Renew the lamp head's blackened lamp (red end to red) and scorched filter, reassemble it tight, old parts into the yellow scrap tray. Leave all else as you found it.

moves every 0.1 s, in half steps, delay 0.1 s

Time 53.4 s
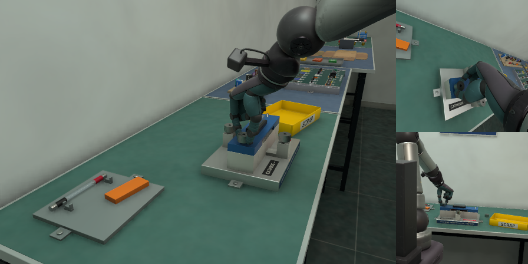C521 R522561406500600500443501582010t516529624i515564626m506545563r490543556l478542551e606465344

R504498499500422500500t499518494i503478492
R504498499500430502500t499519494i503476491
R504498501500452502500t499520493i504475490
Ri504476491
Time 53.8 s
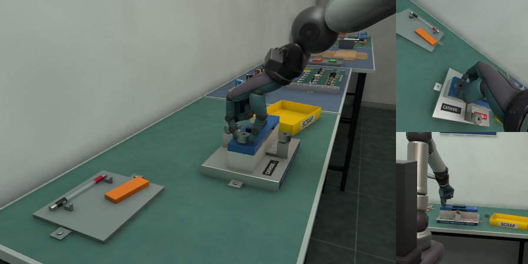C521 R522561406501600500413500549009t516530624i515564625m506545562r490543556l478542550e612464355

hold
hold
hold
R504492499t499514496i503483495
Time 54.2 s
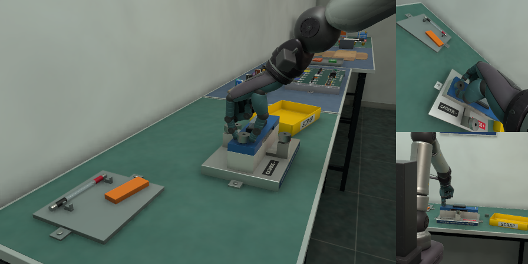C521 R522561406500600501410500544009t516530624i515564625m506545562r490543556l478542550e613464356

R504488499t500504499i501495499
R504488501t500499500i500501500
Rt500496500i500503500
Rt500494500i500505499m500500501
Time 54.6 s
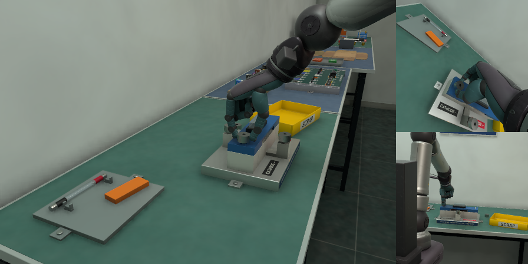C521 R523560406500600500410500544012t516528624i515567626m506545562r490543556l478542550e613464355

Rt499483500i500516499m500500502r500499502l500499501
R502500500t499486500i500514499m500498507r500498506l501498505
Rt499490500i500509500m500499508r500499504l500498504
Rt500497500m500499508r500499507l501499506
